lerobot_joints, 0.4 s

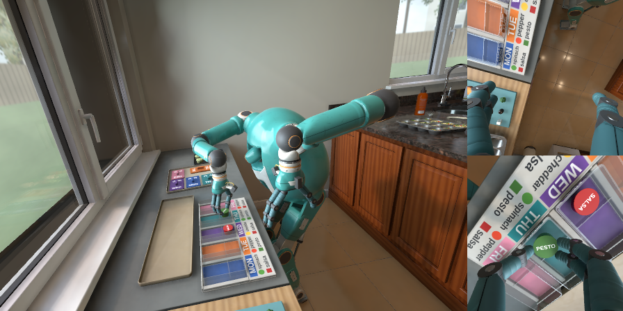R joints 107 11 -72 86 80 -92 61, 380 159 57, 1 1 -100, 81 59 2, 33, tips 0 -26 145, 12 26 146, -12 23 146. L joints 90 143 -73 130 -66 79 -168, 252 483 192, -1 2 -100, -100 -5 1, 126, tips 0 83 141, 12 -82 142, -12 -82 142. Torso joints 409. Base. Camera 582 982 604, -29 -89 -34, -93 34 -9
{"right_j1.pos": 106.7, "right_j2.pos": 10.6, "right_j3.pos": -72.1, "right_j4.pos": 86.2, "right_j5.pos": 80.1, "right_j6.pos": -91.5, "right_j7.pos": 61.1, "right_grip.pos": 26, "right_thumb_x.pos": 0.0, "right_thumb_y.pos": -25.6, "right_thumb_z.pos": 145.2, "right_index_x.pos": 11.5, "right_index_y.pos": 26.0, "right_index_z.pos": 146.4, "right_middle_x.pos": -11.5, "right_middle_y.pos": 23.1, "right_middle_z.pos": 146.0, "left_j1.pos": 90.0, "left_j2.pos": 143.1, "left_j3.pos": -72.7, "left_j4.pos": 130.2, "left_j5.pos": -65.8, "left_j6.pos": 78.6, "left_j7.pos": -167.9, "left_grip.pos": 100, "left_thumb_x.pos": 0.0, "left_thumb_y.pos": 82.9, "left_thumb_z.pos": 140.8, "left_index_x.pos": 11.5, "left_index_y.pos": -82.4, "left_index_z.pos": 141.6, "left_middle_x.pos": -11.5, "left_middle_y.pos": -82.3, "left_middle_z.pos": 141.8, "t1.pos": 409.2, "forward.pos": 0.0, "left.pos": 0.0, "turn_left.pos": 0.0}

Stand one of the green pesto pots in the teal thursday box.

{"right_j1.pos": 105.6, "right_j2.pos": 10.3, "right_j3.pos": -72.9, "right_j4.pos": 85.9, "right_j5.pos": 79.1, "right_j6.pos": -90.7, "right_j7.pos": 60.9, "right_grip.pos": 14, "right_thumb_x.pos": 0.0, "right_thumb_y.pos": -22.2, "right_thumb_z.pos": 144.6, "right_index_x.pos": 11.5, "right_index_y.pos": 21.3, "right_index_z.pos": 145.4, "right_middle_x.pos": -11.5, "right_middle_y.pos": 21.6, "right_middle_z.pos": 145.7, "left_j1.pos": 90.0, "left_j2.pos": 143.1, "left_j3.pos": -72.7, "left_j4.pos": 130.2, "left_j5.pos": -65.8, "left_j6.pos": 78.6, "left_j7.pos": -167.9, "left_grip.pos": 100, "left_thumb_x.pos": 0.0, "left_thumb_y.pos": 83.4, "left_thumb_z.pos": 141.3, "left_index_x.pos": 11.5, "left_index_y.pos": -83.0, "left_index_z.pos": 141.4, "left_middle_x.pos": -11.5, "left_middle_y.pos": -83.0, "left_middle_z.pos": 141.5, "t1.pos": 409.2, "forward.pos": 0.0, "left.pos": 0.0, "turn_left.pos": 0.0}
